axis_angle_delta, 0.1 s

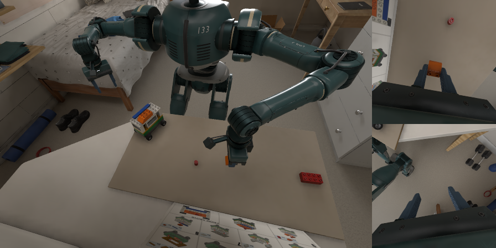R 259 -390 131, 0 0 -100, 77 -63 0, 69. L 461 252 108, 0 -1 -100, -97 -25 0, 31. Base. Camera 744 225 653, -56 -25 -79, -32 95 -7

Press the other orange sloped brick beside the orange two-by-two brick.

right position: 0.0 0.0 0.0
left position: -1.2 -3.4 0.6; rotation: 0.00 0.00 -1.00 14.0; gripper: 0.0
base: 0.0 0.0 0.0
